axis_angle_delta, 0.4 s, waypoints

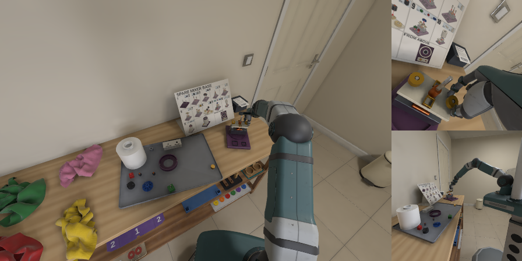R 790 18 128, 2 2 -100, 100 -2 2, 4, tips 4 33 125, 27 59 126, 7 45 69. Base. Camera 19 190 780, 69 15 -71, 21 -98 0

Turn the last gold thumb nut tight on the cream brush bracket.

position: 0.0 0.0 0.0; gripper: 0.0; thumb: 1.3 0.8 -0.3; index: -0.8 -0.8 -0.4; middle: 0.0 0.0 -0.1
